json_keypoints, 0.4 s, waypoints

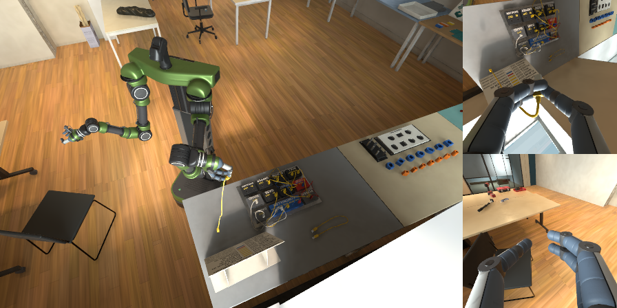R 463 -632 348, 16 -93 -34, -98 -19 8, 25, tips 0 -21 146, 12 20 147, -12 20 147. L 492 558 634, -22 48 -85, -29 80 53, 0, tips 0 9 144, 12 3 140, -12 -15 146. Base. Camera 985 795 1520, -55 -24 -80, -38 92 -1
{"right": {"points": [444.5, -521.0, 389.5, 485.0, -627.8, 346.5, 441.4, -636.5, 350.1], "thumb": [0.0, -21.3, 145.7], "index": [11.5, 20.3, 146.6], "middle": [-11.5, 20.4, 146.5]}, "left": {"points": [518.7, 500.5, 736.0, 488.9, 566.4, 639.8, 494.7, 550.5, 629.2], "thumb": [0.0, 9.1, 143.8], "index": [11.5, 2.9, 140.1], "middle": [-11.5, -15.1, 146.0]}, "base": [0.0, 0.0, 0.000]}

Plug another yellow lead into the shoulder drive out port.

{"right": {"points": [445.0, -520.4, 389.4, 485.5, -627.3, 346.6, 441.9, -636.0, 350.3], "thumb": [0.0, -22.1, 145.2], "index": [11.5, 20.9, 146.4], "middle": [-11.5, 20.9, 146.9]}, "left": {"points": [519.2, 501.3, 735.8, 489.4, 567.0, 639.4, 495.2, 551.1, 628.8], "thumb": [0.0, -8.3, 134.8], "index": [11.5, 6.7, 138.1], "middle": [-11.5, 14.8, 130.0]}, "base": [-56.4, 74.2, -0.005]}
